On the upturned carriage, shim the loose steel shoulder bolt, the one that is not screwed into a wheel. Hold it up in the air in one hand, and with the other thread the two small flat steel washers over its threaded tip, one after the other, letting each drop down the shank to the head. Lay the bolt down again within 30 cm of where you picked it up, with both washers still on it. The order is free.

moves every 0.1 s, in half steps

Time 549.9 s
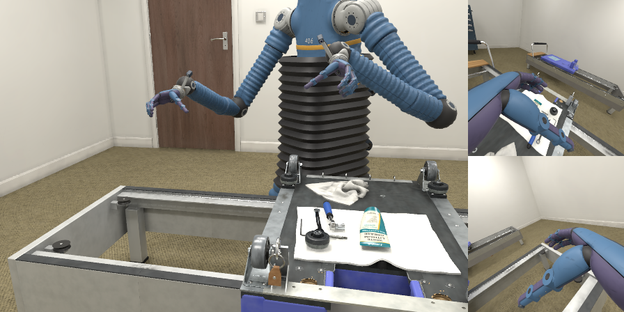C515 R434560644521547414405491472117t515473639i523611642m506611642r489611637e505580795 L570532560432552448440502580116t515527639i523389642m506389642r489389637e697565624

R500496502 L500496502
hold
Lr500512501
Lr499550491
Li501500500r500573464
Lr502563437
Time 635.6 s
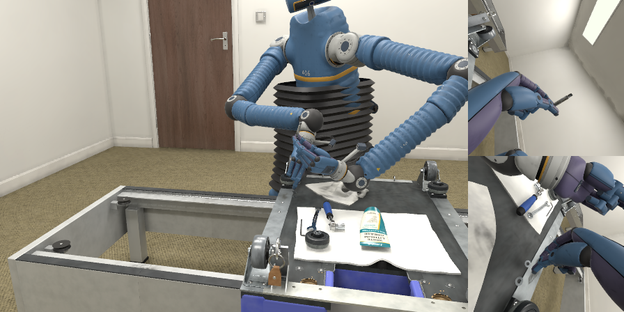C515 R551617575473596507475500403006t517527644i515561642m506535581r492531571e503566699 L549571553432442545557497582000t516468644i514447643m507464567r490464557e687525571

L504512500481500481500
L504510500479500481500
L504510500479500481500
L504510500481498483500
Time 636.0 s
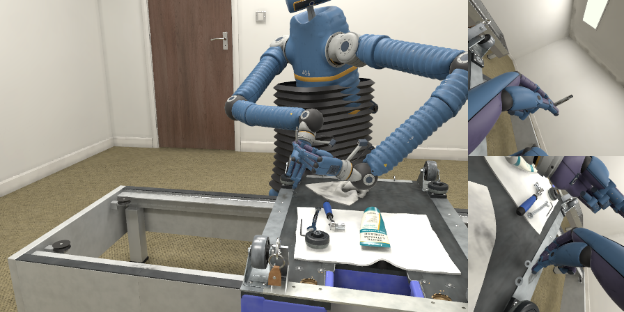C515 R551617575473596507475500403006t517527644i515561642m506535581r492531571e503566699 L549575553425459552557502582000t516468644i514447643m507464567r490464557e688520571

L502508500485498485500
L502504502487500487500
Rt499495499 L502502502489500491500
L502500502492500492500
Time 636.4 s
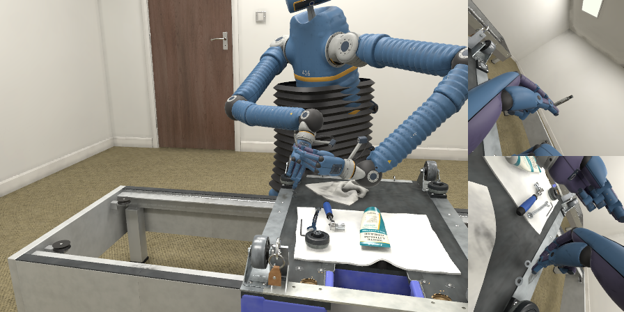C515 R551617575473596507475500403007t517526644i515561642m506535581r492531571e503566699 L549578553422470555557504582000t516468644i514447643m507464567r490464557e689516571

L500500502494500494500
hold
L500496502
hold
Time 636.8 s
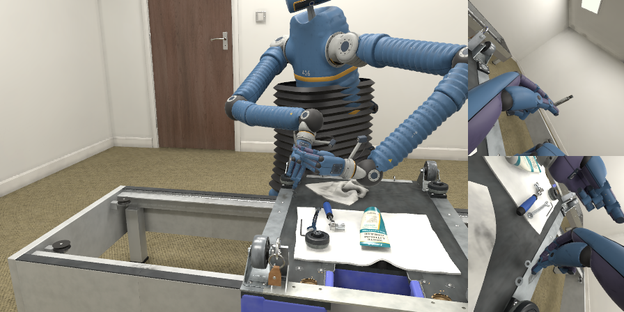C515 R551617575473596507475500403008t517526644i515561642m506535581r492531571e503566699 L549579553421473556557505582000t516468644i514447643m507464567r490464557e690515571

Lt501479497
hold
R502504502
R502512502
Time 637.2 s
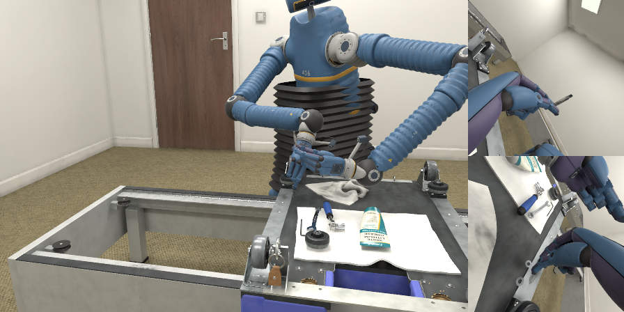C515 R551618575473596507475500403008t517526644i515561642m506535581r492531571e503566699 L549579553422473556557505582000t517468644i514447643m507464567r490464557e690515571

R502520502
R502524502
R504522502
R502516502
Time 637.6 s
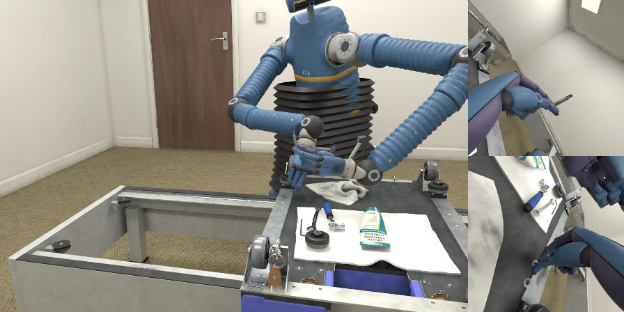C515 R552623576473596507475500403008t517526644i515561642m506535581r492531571e505569700 L549579553422473556557505582000t517468644i514447643m507464567r490464557e690515571

R500510502
R500506502
hold
Rm500499500
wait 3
R498496502 Lt499479498
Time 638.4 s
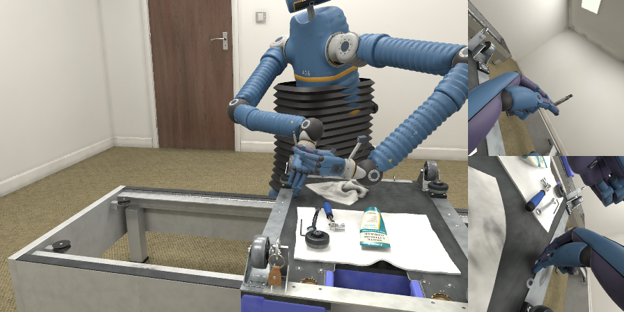C515 R552625576473596507475500403008t517526644i515561642m506535581r492531571e506570700 L549579553422473556557505582000t517468644i514447643m507464567r490464557e690515571

hold
R498496502
R498496502
R498496502
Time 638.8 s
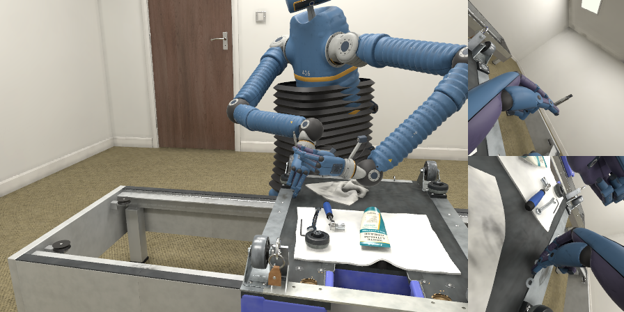C515 R551625576473596507475500403008t517525644i515561642m506535581r492531571e505570700 L549579553422473556557505582000t517468644i514447643m507464567r490464557e690515571

R498496502
R498496502
R498496502
R498496502
R496496502t498496499
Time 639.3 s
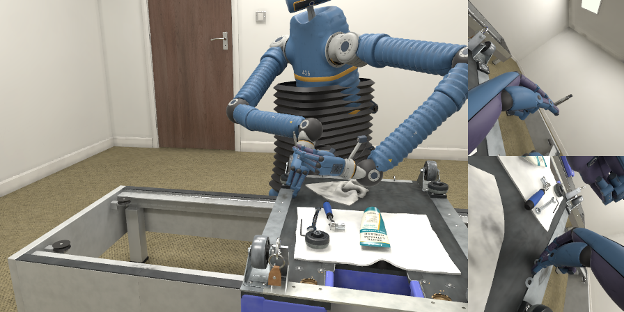C515 R551625576473596507475500403008t517525644i516560642m506535581r492531571e505570701 L549579553422473556557505582000t517468644i514447643m507464567r490464557e690515571

hold
R500496502i499500500
hold
Rt498496499
Rt499497499
hold
Rt499497499
hold
R500496500
hold
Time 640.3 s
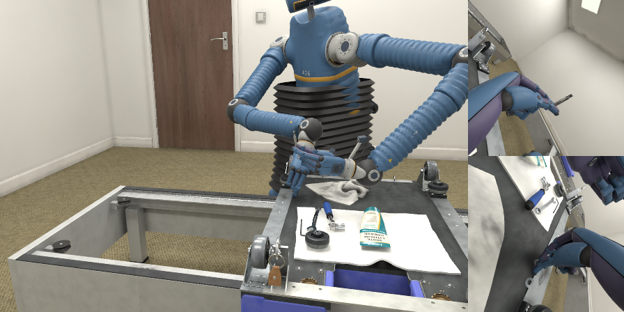C515 R551625576473596507475500403008t516525644i515560642m506535581r492531571e505570701 L549579553422473556557505582000t517468644i514447643m507464567r490464557e690515571

R500498500i499501501m500500501
R500502502
hold
R500500502t499497498
Rt499496498
Lt498479498
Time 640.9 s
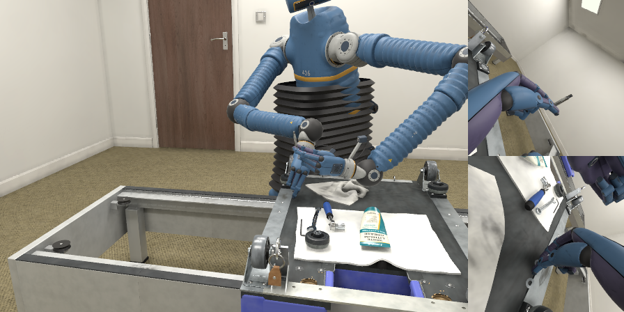C515 R551625575473596507475500403007t516526644i515560642m506535582r492531571e505570701 L549579553422473556557505582000t517468644i514447643m507464567r490464557e690515571

Rt499500499i500498500
Rt499504499i500494500
Rt499505499m500499500
Rt499505499i500493500
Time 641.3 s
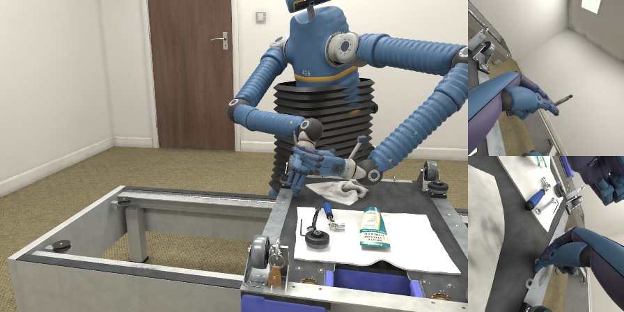C515 R551625575473596507475500403002t516530644i514559643m506535582r492531571e505570700 L549579553422473556557505582000t516468645i514447643m506464567r490464557e690515571

Rt499505499i501492499
Rt499502500i501495498m500499499r500500499
Rt499503500i501494497m501500496r500501497
Rr500500496
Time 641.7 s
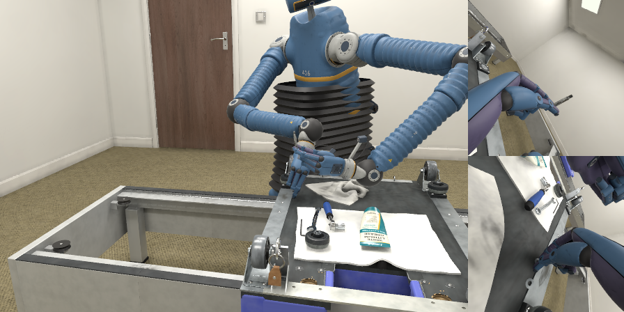C515 R551625575473596507475500403000t516531644i515556642m506535581r491531570e505570701 L549579553422473556557505582000t516468645i514447643m506464567r490464557e690515571

Rt499505500i500495499m500500496r500500496
Rm500500496r500501497
hold
Rm500500496r500501498
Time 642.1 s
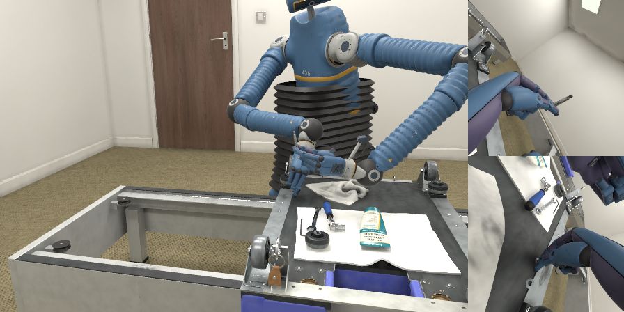C515 R551625575473596507475500403000t516532644i515555642m506535579r491532565e505570700 L549579553422473556557505582000t516468645i514447643m506464567r490464557e690515571

R500498502
R500496502
R500492502
R502486502
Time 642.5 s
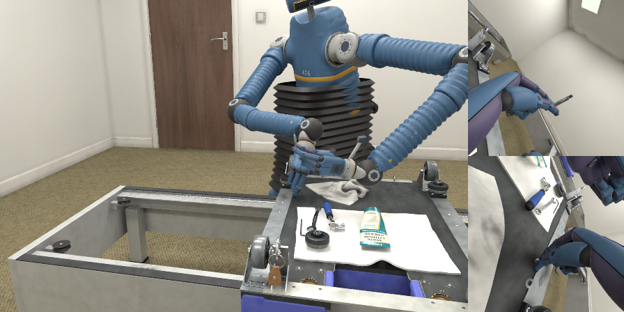C515 R551625575473596507475500403000t516532644i515554642m506535578r491533564e505570700 L549579553422473556557505582000t516468645i514447643m506464567r490464557e690515571

R502480502m500500496
R502478502t499503499i501497499
R502478502i500498499
R502478502t498499500i499501501m500499504r500499507
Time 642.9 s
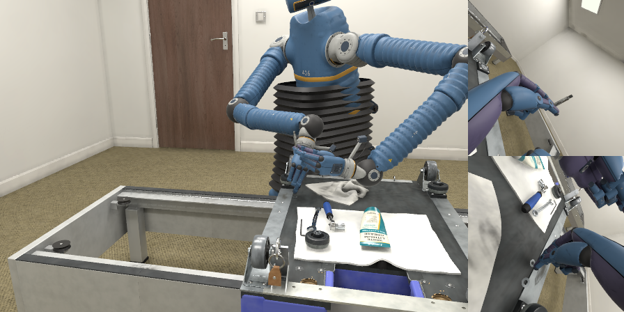C515 R551621575473596507475500403000t517535644i516551641m506536576r491533564e505569700 L549579553422473556557505582000t516468645i514447643m506464567r490464557e690515571

R500484502t498502499i499498501
hold
Rt498503499i500495500r500500501
Ri500494500
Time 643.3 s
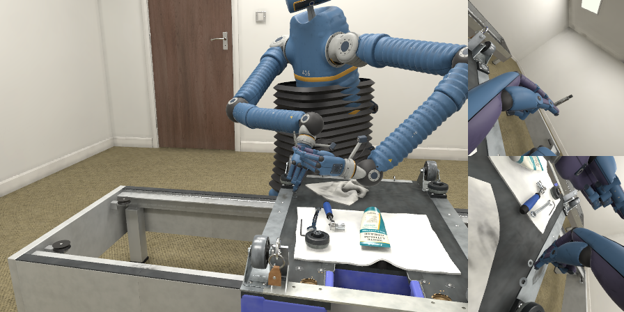C515 R551620576473596507475500403000t516537643i515550643m506535580r492532571e505568700 L549579553422473556557505582000t516468645i514447643m506464567r490464557e690515571

R502494506t498499500i500497500
R503492510t498493501i500504500
R503492514t498487501i500511499
R503490518t499487501i500512499
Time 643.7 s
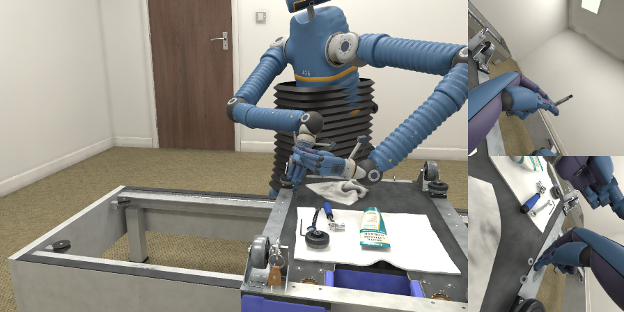C515 R552619577473596507475500403000t516532644i515552643m506534580r492531570e504569701 L549579553422473556557505582000t516468645i514447643m506464567r490464557e690515571

R505492522
R505494524
R507496524
R507496522t499498499
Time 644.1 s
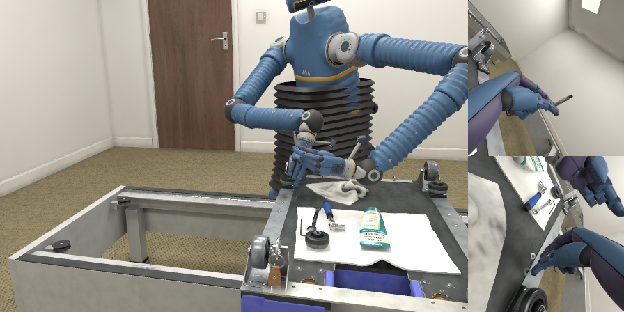C515 R553618582473596507475500403009t516524645i515561642m506534581r492531570e502570703 L549579553422473556557505582000t516468645i514447643m506464567r490464557e690515571

R507496522
R505496520
R503498518
R503498514
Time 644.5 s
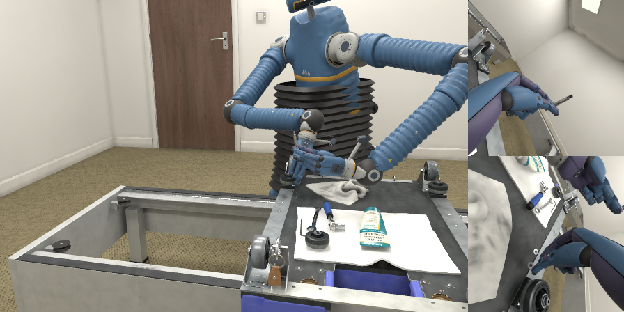C515 R554618586473596507475500403007t516525644i515561642m506534581r492531570e500571705 L549579553422473556557505582000t516468645i514447643m506464567r490464557e690515571

R503500510
R502504504m500501501
R500510502t499496499
R500514502e506502498
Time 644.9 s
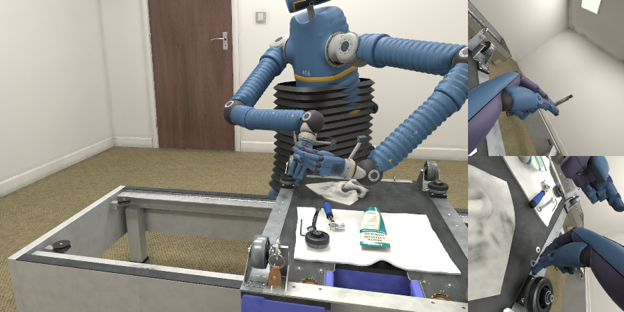C515 R555620587473596507475500403008t516525644i515561642m506534581r492531570e501573706 L549579553422473556557505582000t516468645i514447643m506464567r490464557e690515571

R500514502
R500510500
R500510500m499501501
R500506502
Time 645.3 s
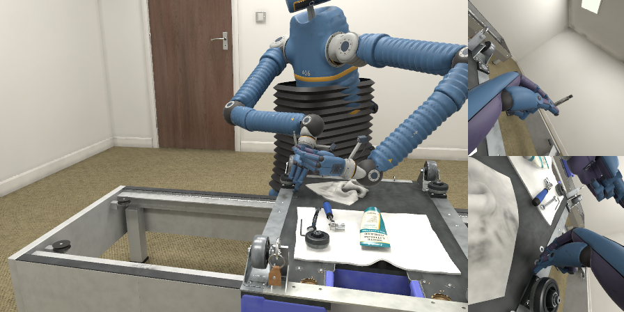C515 R554624586473596507475500403007t516525644i515561642m506534581r492531570e501573706 L549579553422473556557505582000t516468645i514447643m506464567r490464557e690515571

R500502502
R498500502 Lt500479497
R498500502
R498502502
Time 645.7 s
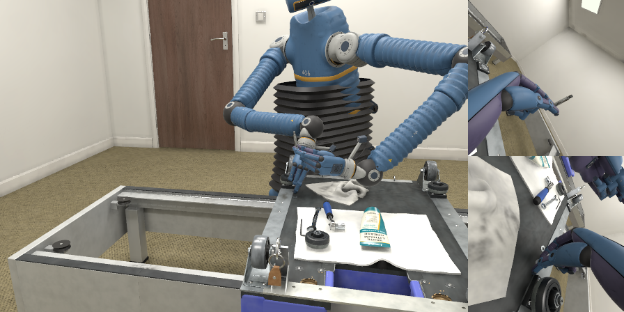C515 R554625587473596507475500403008t516525644i515561642m505534582r492531570e501574707 L549579553422473556557505582000t516468644i514447643m507464567r490464557e690515571

Rt499495499
R500500502t498495499
R500500502t498494499
Rt498493499
Rt497493499
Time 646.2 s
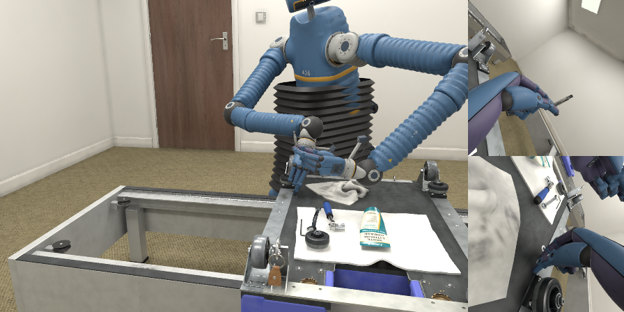C515 R554625586473596507475500403008t516525644i515561642m505534582r492531570e501574707 L549579553422473556557505582000t516468644i514447643m507464567r490464557e690515571

Rt497493499
Rt497496499
Rt498503499i500497500
Rt499505499i500495500m501500500
Rt499505499m501500499
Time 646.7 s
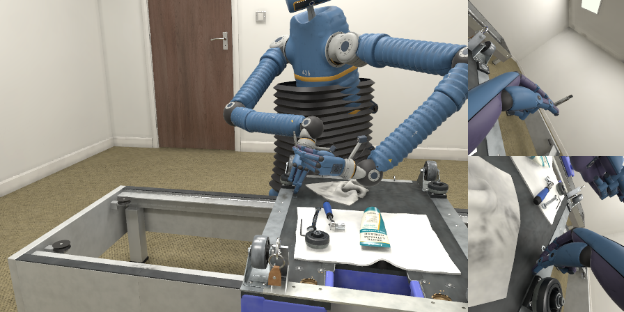C515 R554625586473596507474500403005t516527644i515561642m505534582r492531570e501574707 L549579553422473556557505582000t516468644i514447643m507464567r490464557e690515571

Rt499505499i500495500
Rt499505499i500495500
Rt499505500i500495500
Rt499501500i500497499m500500499
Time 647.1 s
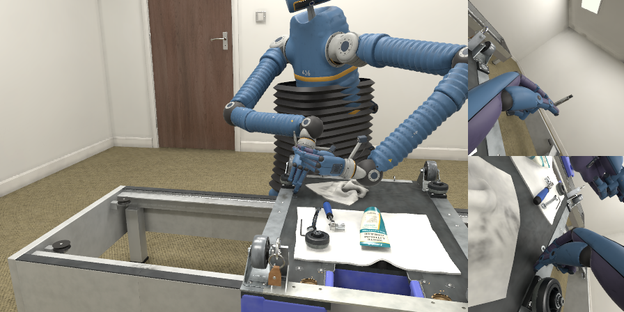C515 R554625586473596507475500403000t516532644i515557643m506535581r492531570e501574707 L549579553422473556557505582000t516468644i514447643m507464567r490464557e690515571

Rt499503500i501496498m500500496r500500497
Rr500500496
Rt499505500i500495499m500500496
Rm501500496r500501497
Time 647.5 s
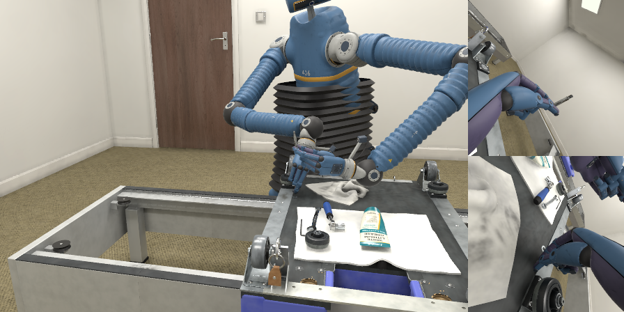C515 R554625586473596507475500403000t516532644i516555642m506535579r492532567e501574707 L549579553422473556557505582000t516468644i514447643m507464567r490464557e690515571

Rr500501497
Rm500500496
hold
R498498504
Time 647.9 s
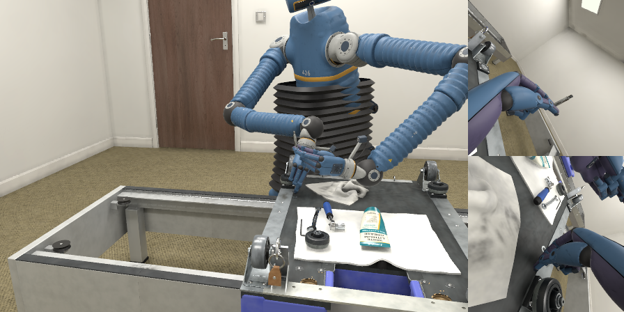C515 R554625586473596507475500403000t516533644i515555642m506536578r492532564e501574707 L549579553422473556557505582000t516468644i514447643m507464567r490464557e690515571

R498496504
R500494502m501500496
R502492502
R502492502
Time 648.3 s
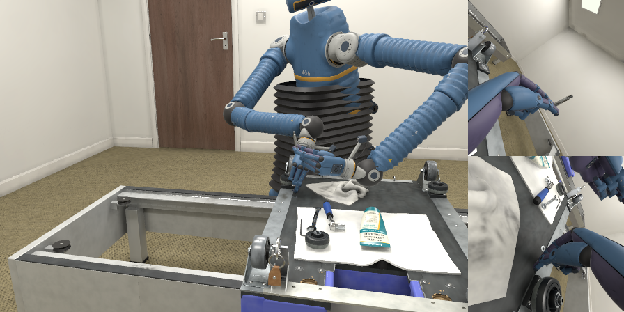C515 R554625587473596507475500403000t516535644i515554642m507536577r492532564e501574707 L549579553422473556557505582000t516468644i514447643m507464567r490464557e690515571

R502490502
R504488500t498502499i500498499
R504486500
R504484500r500501500
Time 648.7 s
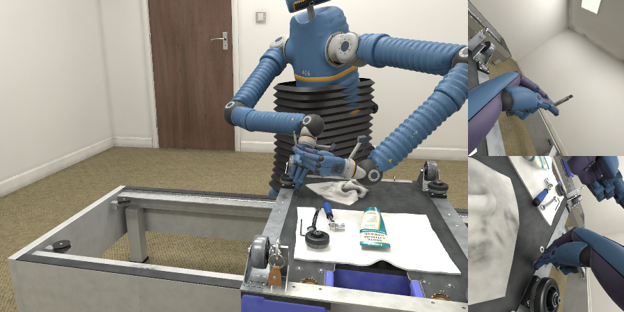C515 R555623586473596507475500403000t516536644i515552641m507536576r492532564e501573706 L549579553422473556557505582000t516468644i514447643m507464567r490464557e690515571

R502486502i500499501m500498504r500499507
Ri500498501
Ri500497501
R500494502t499496500i500499500
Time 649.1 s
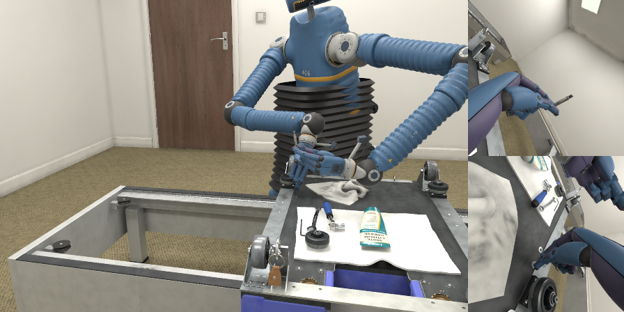C515 R555622587473596507475500403000t516536643i515551642m507535579r492531571e501573706 L549579553422473556557505582000t516468644i514447643m507464567r490464557e690515571

R500480500500496496500t499493501i500503500
R498460498502490494500t498490501i500507500
R496444498503484490500t498488501i500511500
R498436498503482488500t498490500i500509500e482476497
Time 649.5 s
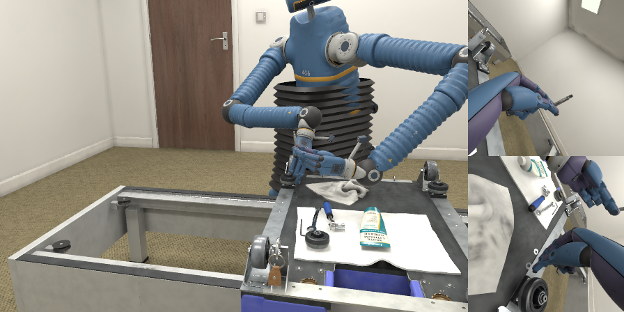C515 R555615586477597507481502402003t516528645i515557642m507534580r492531571e498571706 L549579553422473556557505582000t516468644i514447643m507464567r490464557e690515571

R498442498503484490500m500501501e484476495
R498452498502488492500t499496499e481468491
R500472500502492494500t499497499e486474493
Re496486494
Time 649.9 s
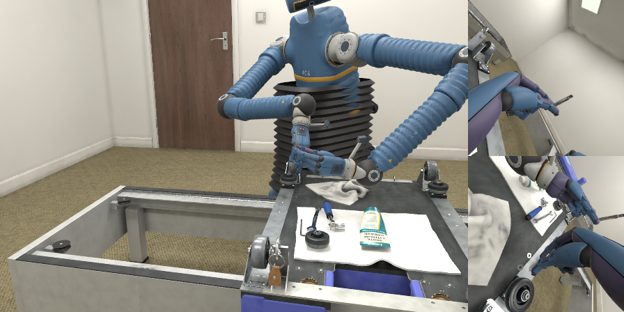C515 R555606585482598506491505401009t516524644i515562642m507534581r492531571e493564706 L549579553422473556557505582000t516468644i514447643m507464567r490464557e690515571

Rm499501501
R500496502
hold
Rt499492499i500505501m500501503
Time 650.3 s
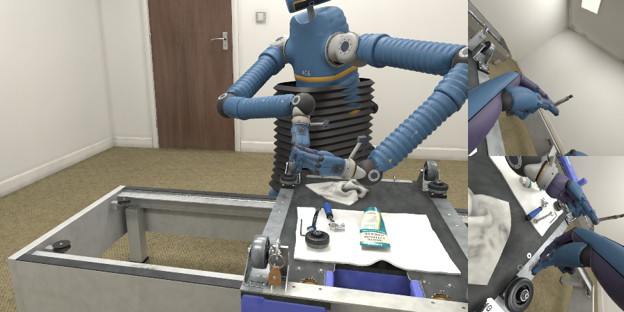C515 R555606585483598507491505401009t516525644i515562642m506534581r492531571e493564706 L549579553422473556557505582000t516468644i514447643m507464567r490464557e690515571

Rt499479500i501520503m499501519
Rt499465498i502530503m498529549
Rt500458495i505537500m500553555
Rt500467494i503527498m501567541
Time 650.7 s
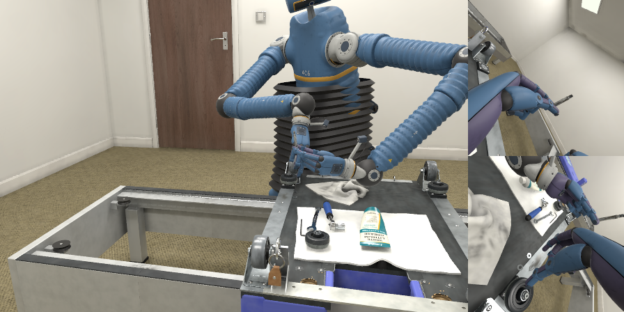C515 R555606585483598507491505401068t515493643i518592645m504558629r492531571e493564706 L549579553422473556557505582000t516468644i514447643m507464567r490464557e690515571

Rt500480495i506518497m502550514
Ri504508498m501529501
hold
Lt500479497
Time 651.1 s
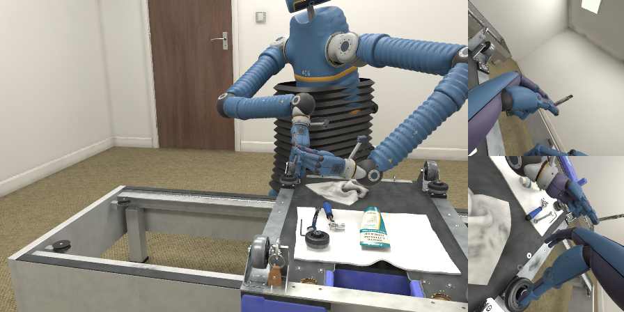C515 R555606585483598507491505401117t515473638i523610642m506610643r492531571e493564706 L549579553422473556557505582000t516468644i514447643m507464567r490464557e690515571

Rm500501499
hold
hold
hold
